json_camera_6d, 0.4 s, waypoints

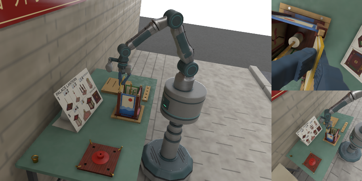R -103 -47 1477, -11 85 51, -98 -19 11, 3. Base. Camera 985, 11 -85 -51
{"arm": {"position": [-0.103, -0.047, 1.477], "rotation": [-0.185, 0.489, -0.852, -0.977, -0.186, 0.105], "gripper": 0.003}, "base": [0.000, 0.000, 0.000]}

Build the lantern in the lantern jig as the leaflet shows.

{"arm": {"position": [-0.110, 0.009, 1.512], "rotation": [-0.185, 0.488, -0.853, -0.977, -0.188, 0.104], "gripper": 0.000}, "base": [0.000, 0.000, 0.000]}
